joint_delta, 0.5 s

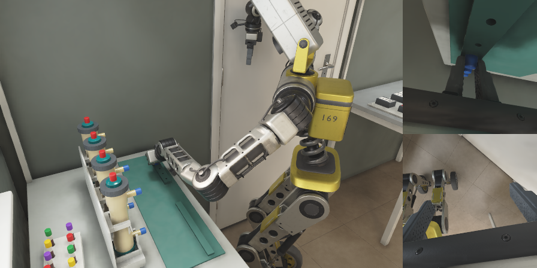R joints 8 120 26 121 -50 101 -148, 275 -318 1156, 3 -7 -100, 13 -99 7, 110. L joints 45 37 -63 88 -124 41 -1, 559 100 795, 51 -49 -71, 69 72 0, 16. Torso joints 390. Base. Camera 39 1038 1503, 28 -83 -48, -94 -33 1

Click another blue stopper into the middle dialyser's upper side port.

L575541489583481620478484 B500500500
